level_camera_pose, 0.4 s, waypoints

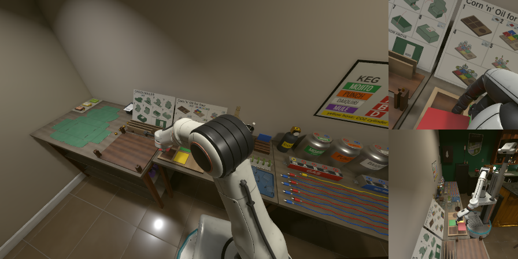R -178 704 573, -27 96 9, 39 2 92, 55, tips 21 14 177, 22 117 178, 9 64 89, -14 61 80, -31 59 72. Base. Camera 816, 0 69 72, 100 0 0
R455676393473596509539502592055t500500500i500500500m500500500r500500500l500500500 B500500500

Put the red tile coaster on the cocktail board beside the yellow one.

R455684393474596510536500593040t501525498i501476497l501500500
